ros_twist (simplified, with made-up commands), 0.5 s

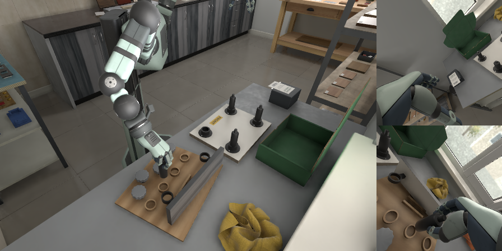R 232 -672 144, 1 0 -100, 86 -51 1, 21, tips 12 21 104, 20 56 105, 5 54 105, -9 35 47. L 491 43 423, 0 1 -100, -91 41 1, 81, tips 13 10 103, 18 -89 104, 3 -89 105, -11 -90 102. Base. Camera 358 -1107 669, -7 76 -65, 100 9 0

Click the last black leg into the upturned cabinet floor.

right_twist: {linear: {x: 0.098, y: 0.212, z: 0.009}, angular: {x: 0.01, y: 0.01, z: 0.63}}
right_gripper: {position: 0.007}
right_thumb: {thumb_x: 0.000, thumb_y: 0.000, thumb_z: 0.000}
right_index: {index_x: 0.000, index_y: 0.000, index_z: 0.000}
right_middle: {middle_x: 0.000, middle_y: 0.000, middle_z: 0.000}
right_ring: {ring_x: 0.000, ring_y: 0.000, ring_z: 0.000}
left_twist: {linear: {x: 0.000, y: 0.000, z: 0.000}, angular: {x: 0.00, y: 0.00, z: 0.00}}
left_gripper: {position: 0.081}
left_thumb: {thumb_x: 0.000, thumb_y: 0.000, thumb_z: 0.000}
left_index: {index_x: 0.000, index_y: 0.000, index_z: 0.000}
left_middle: {middle_x: 0.000, middle_y: 0.000, middle_z: 0.000}
left_ring: {ring_x: 0.000, ring_y: 0.000, ring_z: 0.000}
cmd_vel: {linear: {x: 0.000, y: 0.000}, angular: {z: 0.000}}
